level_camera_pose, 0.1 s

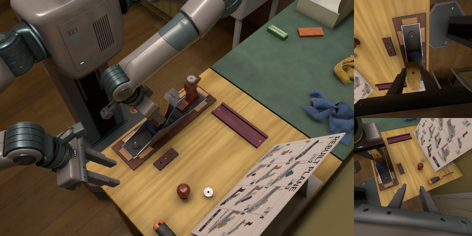R -191 765 337, 49 86 13, 25 0 -97, 46. L -92 837 572, 27 93 26, -70 1 71, 47. Base. Camera 959, -2 83 55, 100 3 0
R452691334549586513525500403046 L477709393527593526430501571047 B500500500

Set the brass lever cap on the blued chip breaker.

L473716392530591529431500572037
